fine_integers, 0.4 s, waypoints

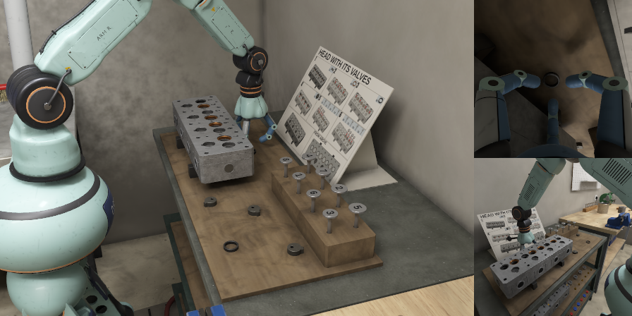R 513 163 43, -1 0 -100, 44 -90 0, 44, tips 0 -30 132, 26 15 133, -26 15 133. Base. Camera 147 -1128 681, 21 86 -45, 97 -26 -4
51262,16281,4258,30592,7139,-137,4396,0,-3005,13242,2576,1484,13295,-2608,1514,13290,0,0,0

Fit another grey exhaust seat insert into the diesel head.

51377,16344,2408,30586,7159,-111,4414,0,-3020,13245,2581,1495,13288,-2612,1525,13282,-21,3,2
